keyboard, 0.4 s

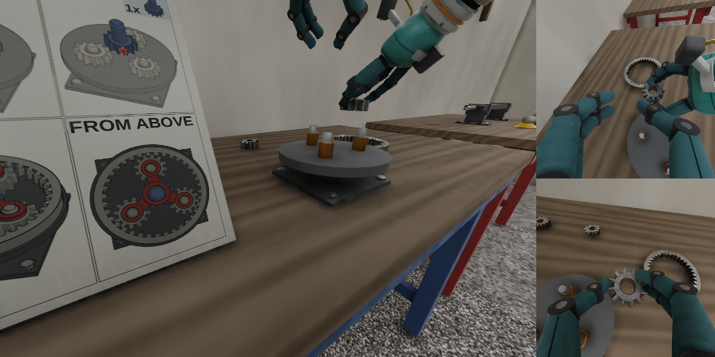R 176 0 421, -35 66 66, 81 -14 57, 37, tips 0 -28 145, 12 21 145, -12 32 147. L 99 -96 392, 32 62 71, 75 30 -59, 29, tips 0 24 145, 12 -23 146, -12 -23 147. Base. Camera 139, 0 39 92, 100 0 0

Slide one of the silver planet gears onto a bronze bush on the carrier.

R> a14 f4 s73 q1 x15 L> x1
